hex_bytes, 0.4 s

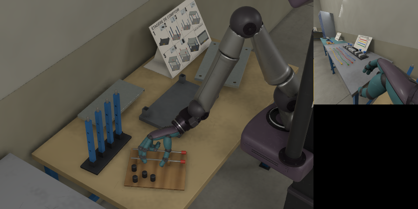R -16 1228 1193, -24 78 -57, -96 -26 5, 45, tips 15 16 124, 24 75 125, 6 77 125, -10 40 66, -21 39 60. Base. Camera 1564, 0 63 77, 100 0 0

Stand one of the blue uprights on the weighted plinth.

3C995B62D88256651B99C7FF7FF8017FF7E38007FE7F0800800800800800800800800800800
